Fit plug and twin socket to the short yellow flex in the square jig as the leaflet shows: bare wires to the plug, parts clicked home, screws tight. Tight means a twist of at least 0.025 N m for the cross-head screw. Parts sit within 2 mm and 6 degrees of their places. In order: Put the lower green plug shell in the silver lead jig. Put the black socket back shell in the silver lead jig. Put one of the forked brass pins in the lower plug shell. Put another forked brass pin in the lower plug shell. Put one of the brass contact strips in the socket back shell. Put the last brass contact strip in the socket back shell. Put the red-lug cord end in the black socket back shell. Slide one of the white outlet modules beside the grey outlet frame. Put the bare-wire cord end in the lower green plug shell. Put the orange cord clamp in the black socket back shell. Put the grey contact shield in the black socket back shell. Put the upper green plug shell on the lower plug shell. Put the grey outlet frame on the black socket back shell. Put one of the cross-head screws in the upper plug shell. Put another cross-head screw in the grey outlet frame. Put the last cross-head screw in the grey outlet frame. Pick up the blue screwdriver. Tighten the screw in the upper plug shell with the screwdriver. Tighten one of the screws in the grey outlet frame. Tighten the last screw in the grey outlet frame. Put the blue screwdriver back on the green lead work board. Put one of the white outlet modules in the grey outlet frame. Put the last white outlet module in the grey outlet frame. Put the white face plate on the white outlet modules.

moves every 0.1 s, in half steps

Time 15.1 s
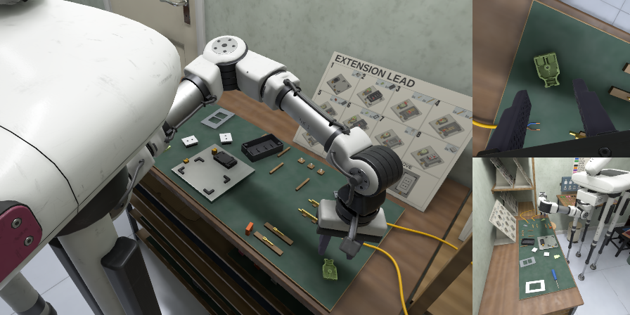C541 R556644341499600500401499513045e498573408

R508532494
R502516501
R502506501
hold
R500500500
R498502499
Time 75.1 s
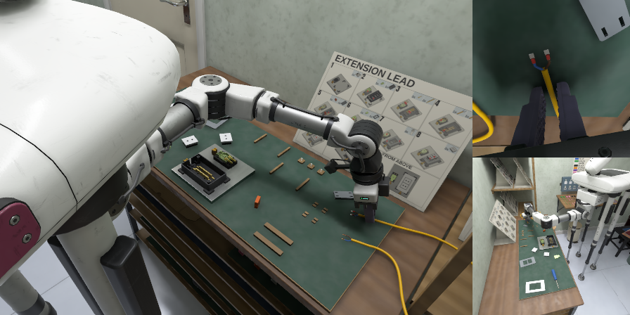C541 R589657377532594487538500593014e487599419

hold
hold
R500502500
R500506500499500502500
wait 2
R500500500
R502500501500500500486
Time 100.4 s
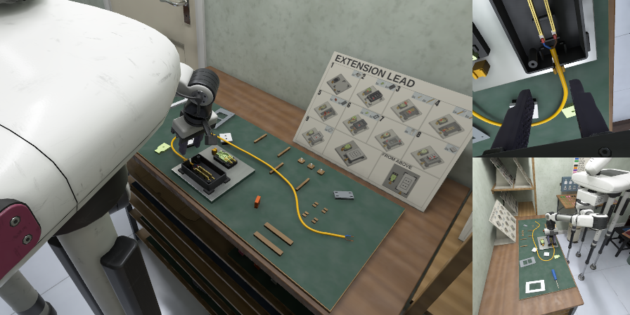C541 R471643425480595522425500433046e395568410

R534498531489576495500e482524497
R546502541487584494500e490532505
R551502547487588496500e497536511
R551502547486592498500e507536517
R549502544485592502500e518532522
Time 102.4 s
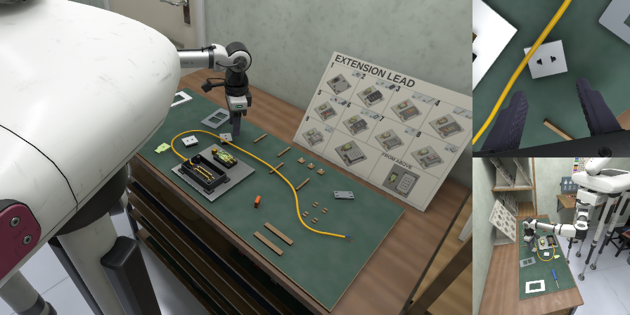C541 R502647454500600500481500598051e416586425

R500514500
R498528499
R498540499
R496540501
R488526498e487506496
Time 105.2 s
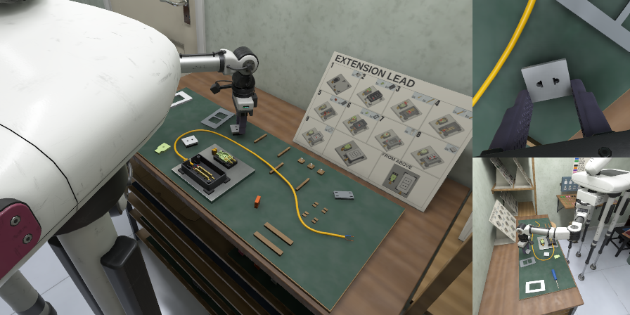C541 R507655467500600499481501598041e426591429

R519502527
R509502513
hold
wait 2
R500500500500500500511
hold
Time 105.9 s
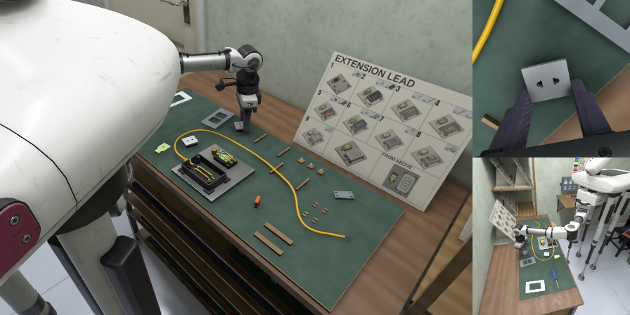C541 R510656471500600500481500598041e430592429

hold
hold
hold
hold
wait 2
R500484500
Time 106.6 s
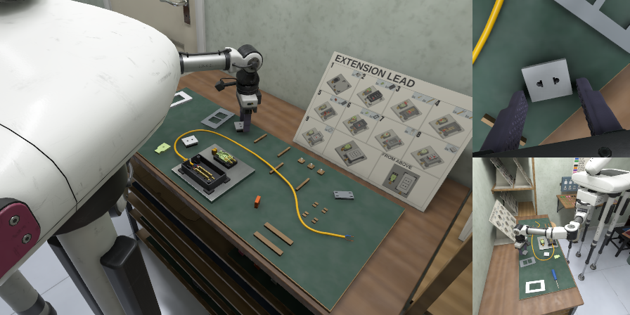C541 R510655471500600500481500598052e430592429

R501466498
R505448491
R509442484500502500468
R511458478500514500500e502476499
R514478473500528500500e502484499
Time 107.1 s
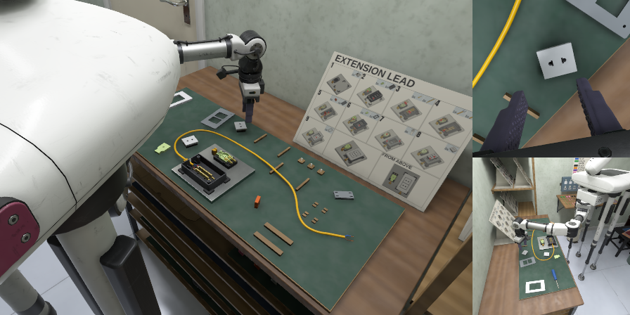C541 R512644468500600500487500599048e430587429

R522492461498546499500e504492499
R531498447498560499500
R542498425500578500500
R549500408499590502500e524500503
R554500399498596501500e532498504
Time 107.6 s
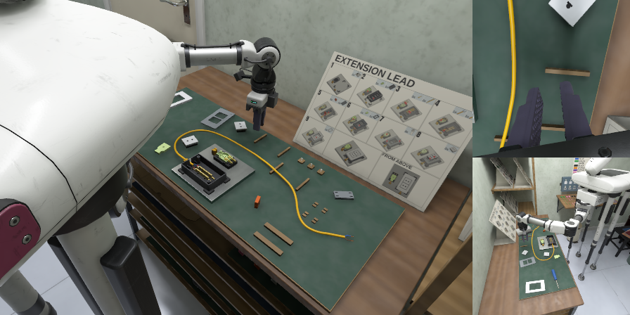C541 R521643450500600500550500587020e433586429

R556502400498596501500e534504504
R556502400498596499500e541508504
R556500398498596499500e545506503
R556500398498596499500e554506502
R556500400498596499500e561504500
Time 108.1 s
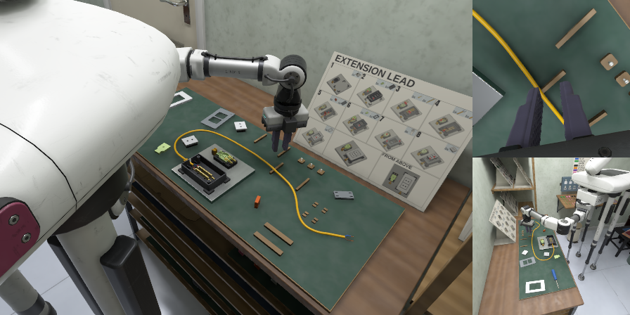C541 R536643423500600500598500518020e445587430

R556502400498596501500e566504497
R556500400499596502500e575506494
R556498400500596500500e574506491
R556500400498596499500e575506487
R556500398498596501500e583506481
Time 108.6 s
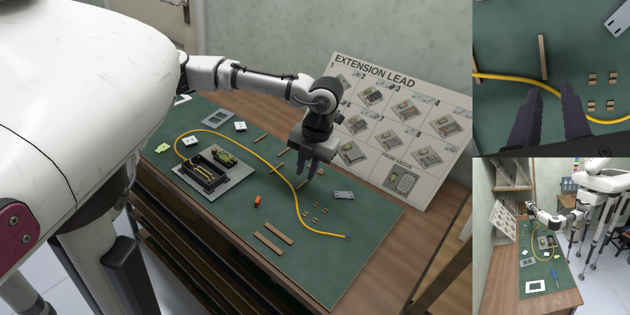C541 R550643397500600500578500437020e463588428

R556500398498596501500e589506475
R556500400498594499500e584504471
R555500402498592499500e583506467
R547500414500582500500e575508466
R541500429500570500500e562504469
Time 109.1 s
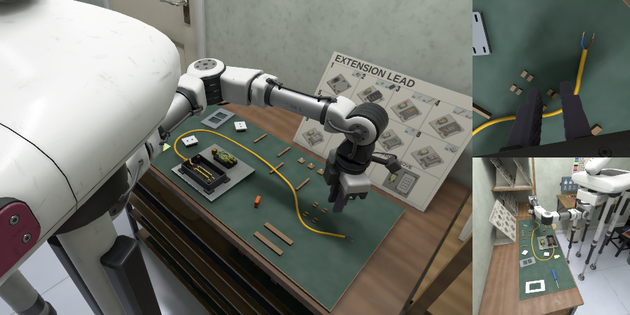C541 R563643372500600501509501400020e485589420

R527502452498558499500e540506479
R517502472498548499500e526502485
R513512477500528500500
R514524475500512500500
R510528482
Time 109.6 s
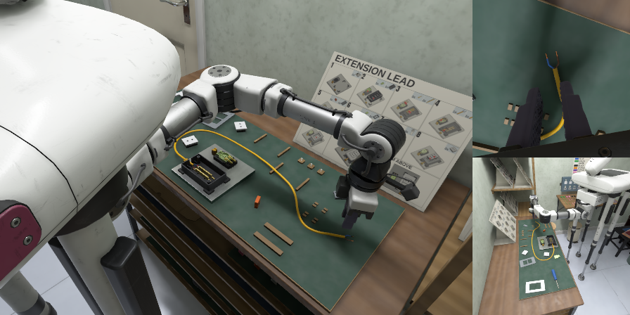C541 R568647364500600500480500402020e493591415

R504528493
R501518498
hold
R500500500
hold
R498500501499500502494
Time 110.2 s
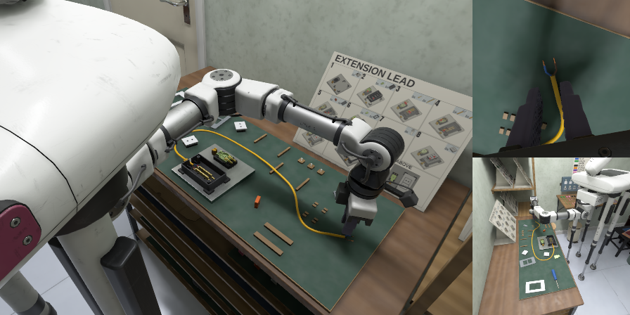C541 R568650363500600500480500402020e494593415

R494504500502500513500
R487510500504500526500
R479514502509500540500
R472518502510500549500e556484454
R479516502509502540500e546478460
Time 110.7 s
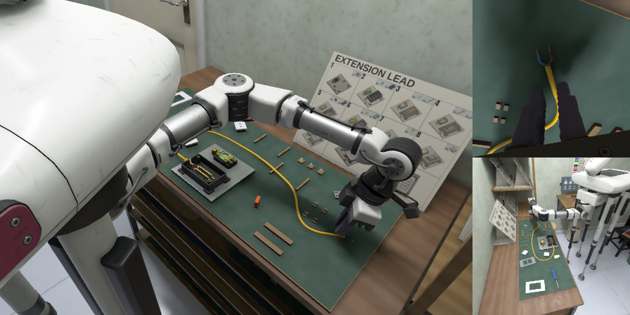C541 R564653364474596505480500402014e503592408

R487514500507500525500e530482471
R493518502503500511500e515494486
R498518501
R500512500
hold
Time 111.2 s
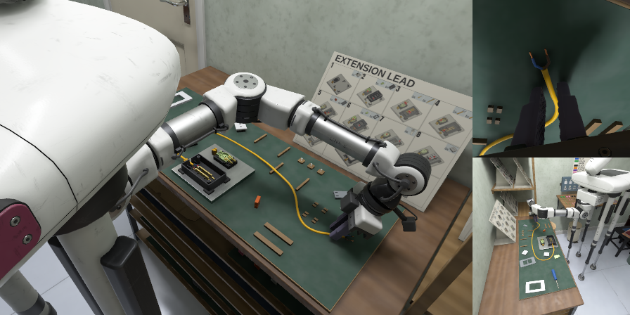C541 R562657364463593508480500402014e506591404

hold
hold
R499502502
R499506502
hold
hold
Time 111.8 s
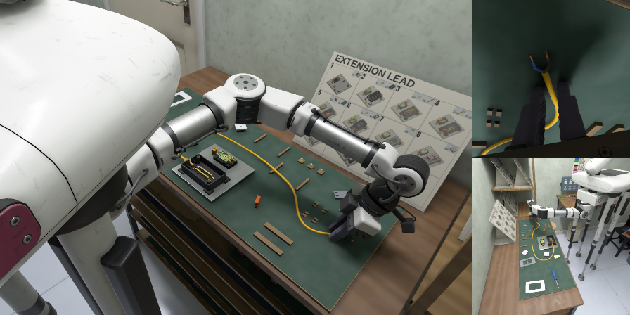C541 R562658364463593508480500402014e506591404

hold
hold
R500498500500500500486
hold
hold
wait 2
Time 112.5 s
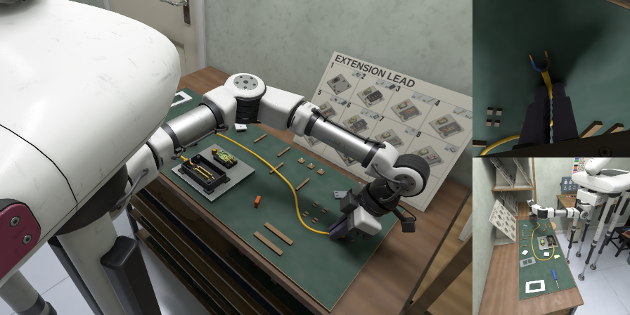C541 R562657364463593508480500402005e506591404

hold
hold
hold
R500500500500500500510
R500500500500500500508
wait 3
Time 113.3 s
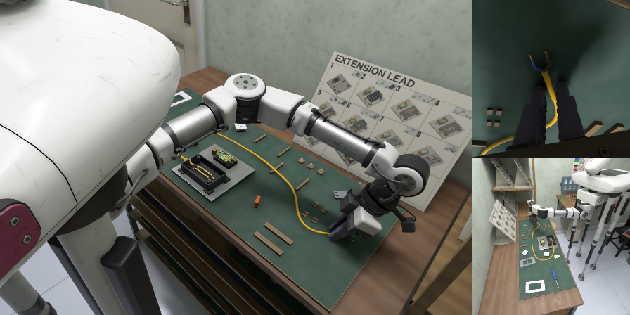C541 R562657364463593508480500402012e506591404

hold
R500502500
R500504500
R500504500
hold
R500502500
hold
hold
hold
R500500500500500500488
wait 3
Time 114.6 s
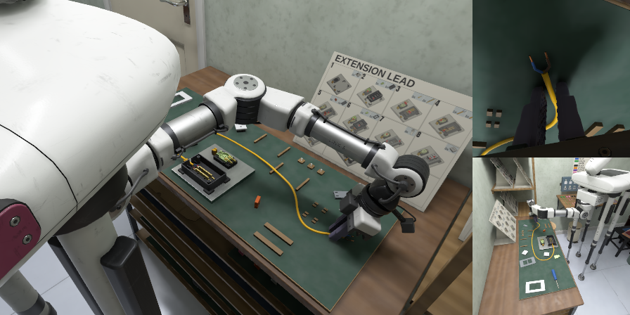C541 R562658364463593508480500402011e506591404

hold
hold
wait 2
R500484500
R500466500
R497450503
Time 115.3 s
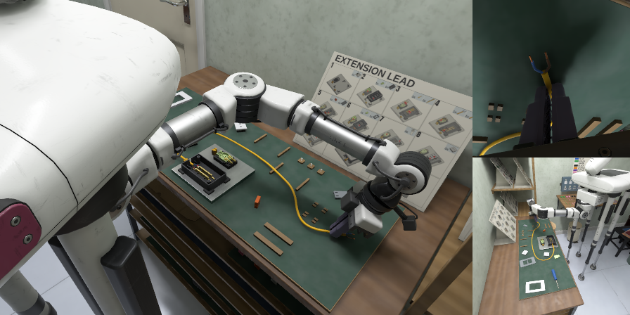C541 R562655364463593508480500402004e506590405

R492444506501494498500e488454505
R487436509500476494500e468432515
R481426513498456485500e447432530
R475408522500440479500e425436542
R470392529503432478500e412438542
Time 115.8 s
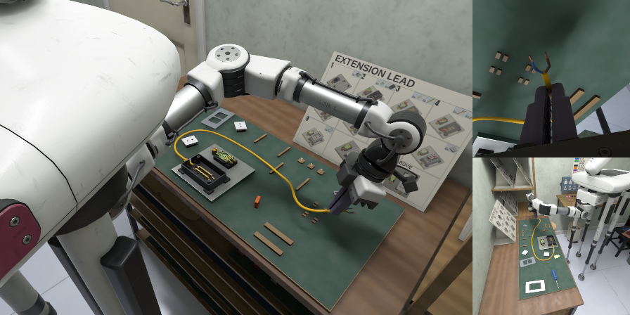C541 R558636367471596498507500400004e496576410

R469390534505430478500e409444537
R471400541506432479500e410446529
R476424545507440483500e423452518
R480446544507446490500e436462512
R481460549503438497500e448482511
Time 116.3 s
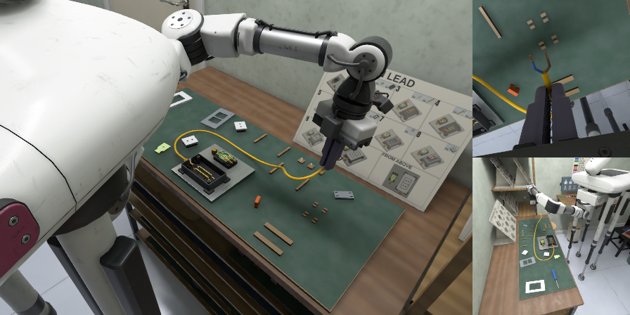C541 R552613378491599492560500420004e474562417

R479466556499424502500
R478474566495414503500e450510520
R479480575494408505500e447516522
R481490584493406502500e440508517
R481494588493406502500
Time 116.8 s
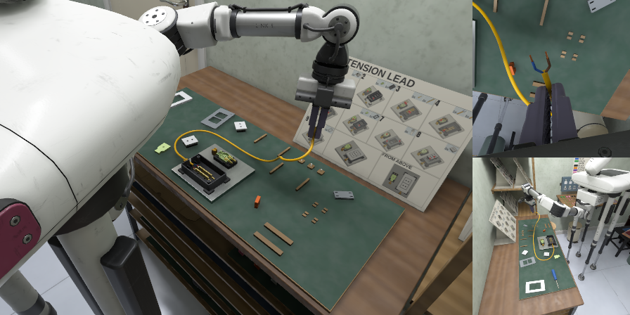C541 R547607396498599483599500484004e460563422

R477496589492408500500e434518518
R475500589492408498500
R467506588495410496500
R459508588495412496500
R443516591495414494500e406528505
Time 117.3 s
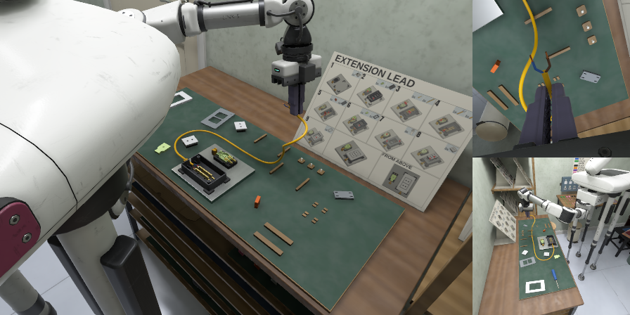C541 R539607419515597481579500561004e442566425

R431524596495416494500e398528498
R421530595496420493500e393518488
R414532589498422493500e394508478
R415534581500424494500e400504472
R420534570500428494500e412500467
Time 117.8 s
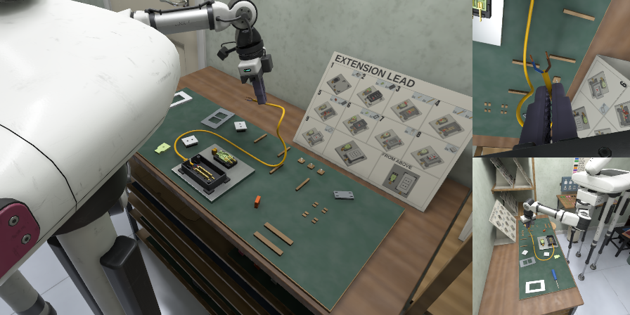C541 R519615443531595494519500598004e415571422

R434528553500436494500e430496468
R445524536501444496500e444492470
R451524525501436496500e451482468
R448526520503422497500e452498473
R443528516504412495500e454496471
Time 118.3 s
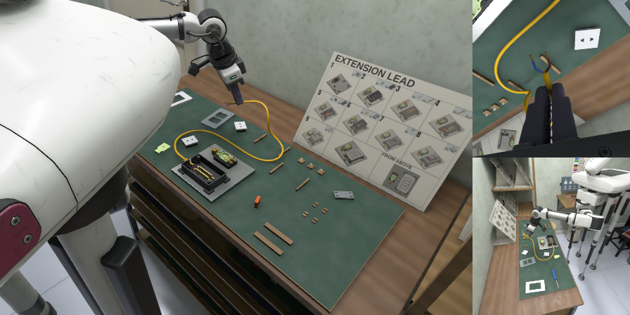C541 R503621453532593514460500592004e400569414

R440530511506408495500e459502475
R438528504506406495500e473492477
R440530498507404496500e485502489
R443528495507404498500e498502499
R448526492507406498500
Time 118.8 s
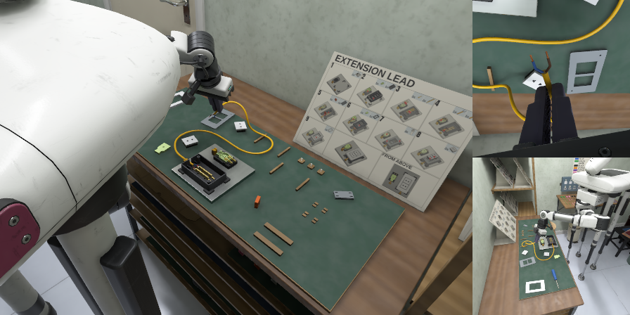C541 R488629453513591539405500532004e393569410

R459522490506414500500e522502517
R473518486506426500500e530516526
R484518478504440501500e532516526
R493520469502448501500e535502523
R510522447502440501500e559496533
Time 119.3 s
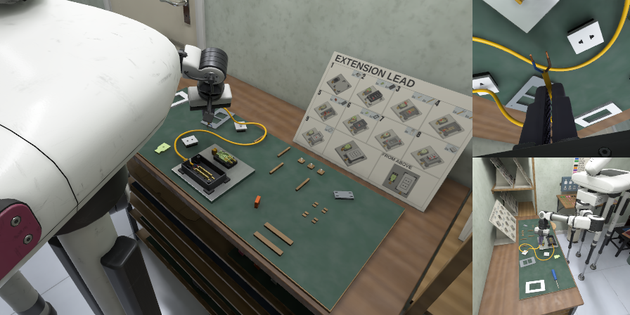C541 R481635449487590542404500470004e400571415

R528526429502432501500e584492540
R534524431502434501500e589486536
R530520444500444500500e578490526
R522524461501464498500
R516530476501484498500
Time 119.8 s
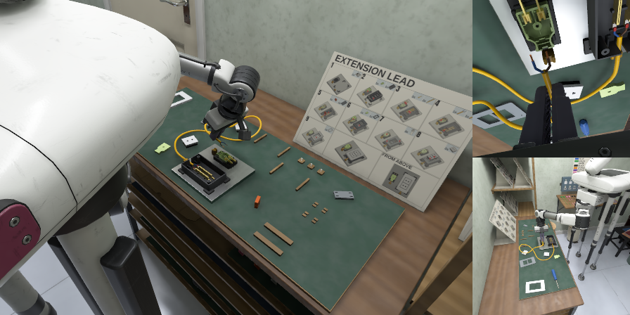C541 R488641433468590531431500428004e419569422

R508530488
R504528495498498499500
hold
R500506500
hold
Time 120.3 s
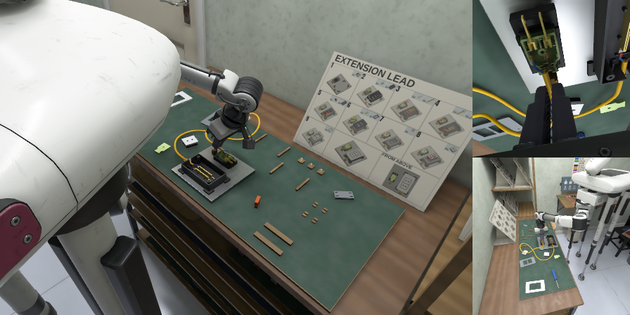C541 R489647432468590529432500426004e421573424

hold
R500506500
R498510499499500498500
R499512498
R498510499
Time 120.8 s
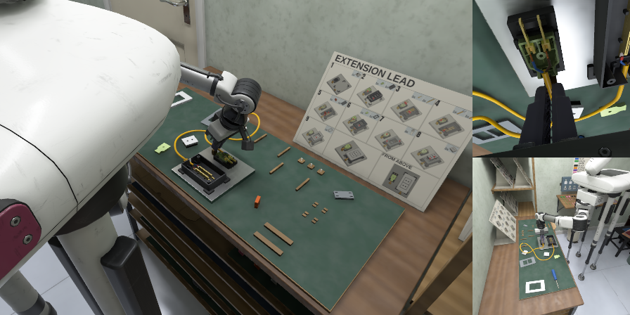C541 R489648431469591529433500426004e420574424

hold
R500502500
hold
hold
R502508501
R502514501
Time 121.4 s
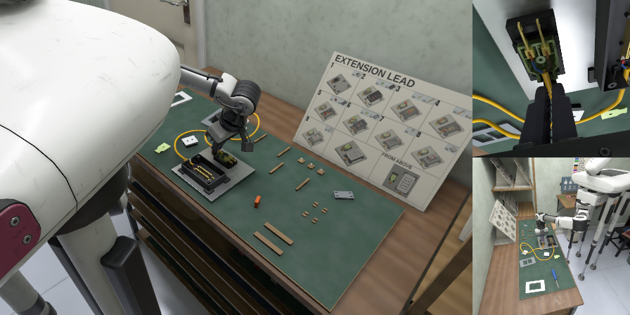C541 R489650431469591529432500426004e420575424

R500518500
R500520500
R500522500
hold
hold
R500512500
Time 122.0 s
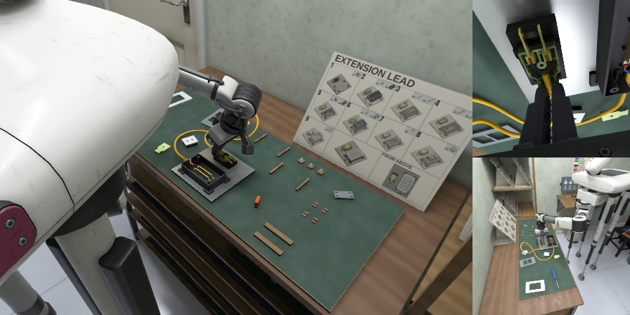C541 R489650431468590530432501426004e421575425

R500506500e494496498
R500500500
R500496500
R500494500
hold
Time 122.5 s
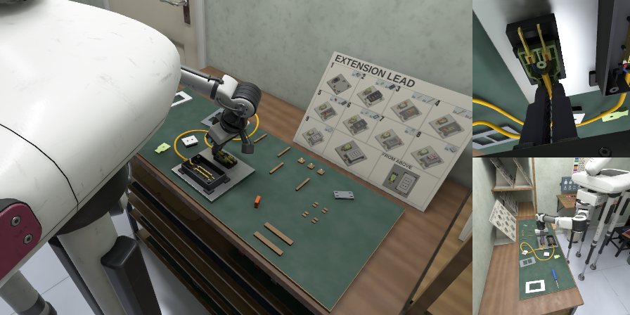C541 R489650431469590529432500426004e421575424

hold
R500494500500500500510
hold
hold
hold
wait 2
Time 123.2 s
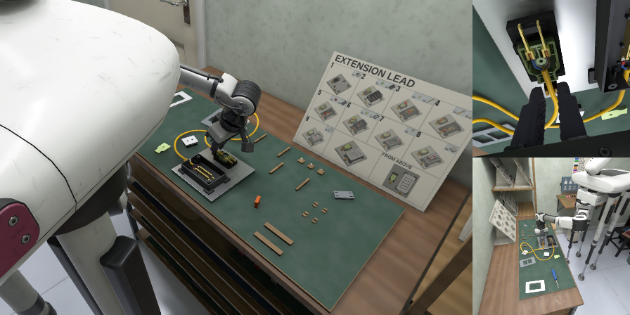C541 R489649431469591529432500426014e420574424

hold
hold
R500484500
R501470498500502500524
R506464494500508500500
R513474485497520497500
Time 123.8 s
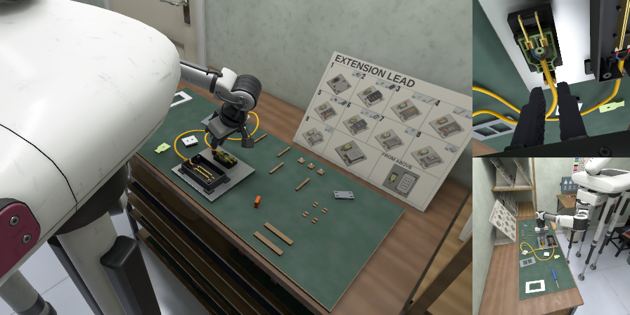C541 R489645431469591529431500428014e420572424

R522486477493546496500e483492493
R526496470489570495500e471500491
R533500462487584494500e467510492
R539502453485590495500e470518495
R539504449484594499500e476522497
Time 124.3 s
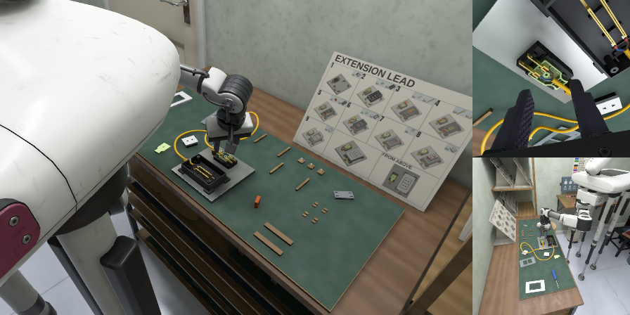C541 R497643422493594533402500480038e414573422

R539504447485594502500e480528502
R537502447485594502500e489528503
R536502444484596505500e500526506
R533502445485596508500e512520508
R533502445486594510500
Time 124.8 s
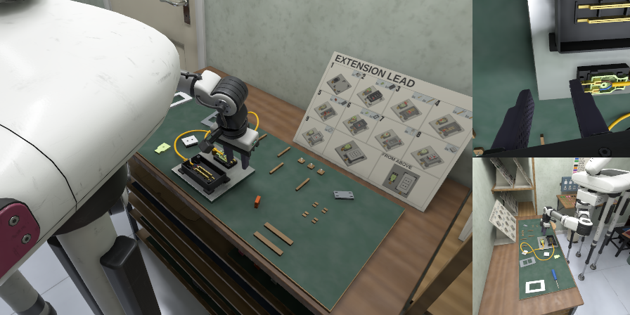C541 R506643408512598517421500561038e413579423

R531502447488594511500
R531502447490596514500
R528500448493596515500e559510518
R528500448495594515500e566502518
R527500452498590514500e573500514
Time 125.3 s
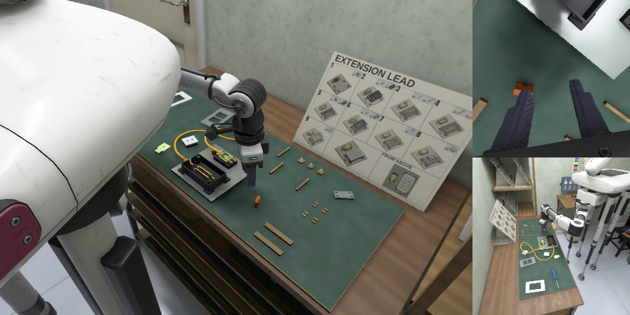C541 R514643394508600501493500600038e426583427

R524500457500582515500
R517500472501564511500
R510502482502546507500
R505510489501524502500
R504516493
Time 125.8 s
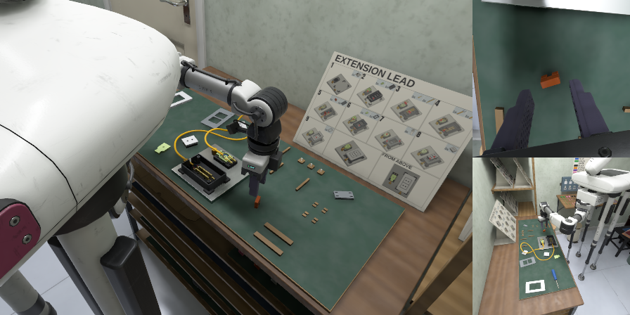C541 R518644387500600500543500590038e438584429

R503514497
hold
hold
hold
R502516499500488500500
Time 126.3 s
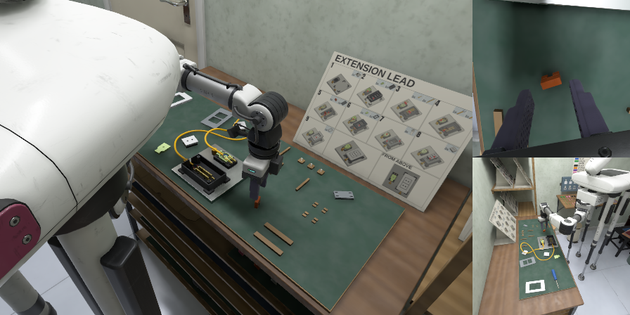C541 R518646386500600500543500590038e439585429

R505530497500478500500
R503536497500482500500e506508502
R501532498
R500520500
hold
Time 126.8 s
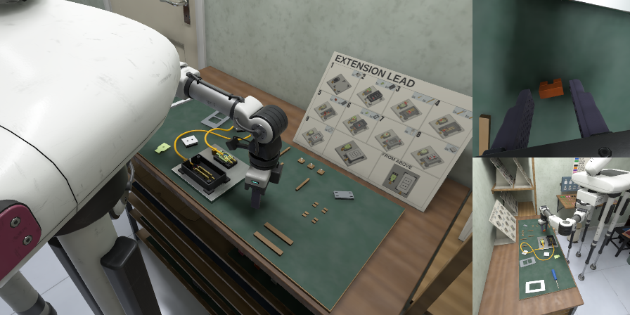C541 R519653386500600500533500594038e441587430

hold
hold
R500500500500500500462
hold
hold
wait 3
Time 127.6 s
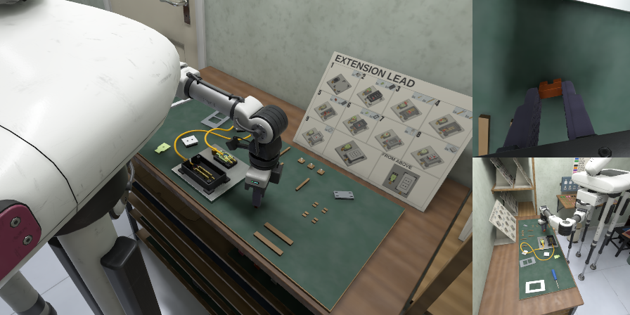C541 R519653386500600500533500594023e441587430

hold
hold
R500484500
R498466499
R498446501
R495440503
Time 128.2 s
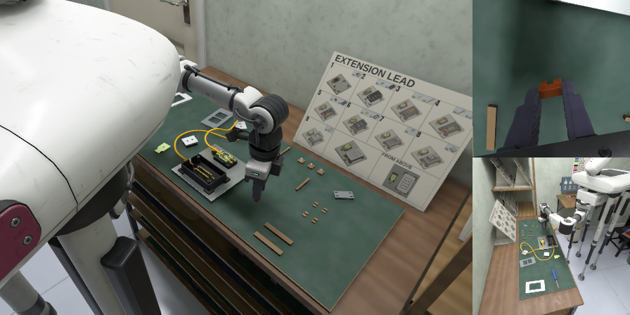C541 R519645386500600500533500594023e440585429

R489448509500494500500
R481466513500484500500e473476494
R474482517500456500500e461474492
R468490522500430500500
R458496529500412500500
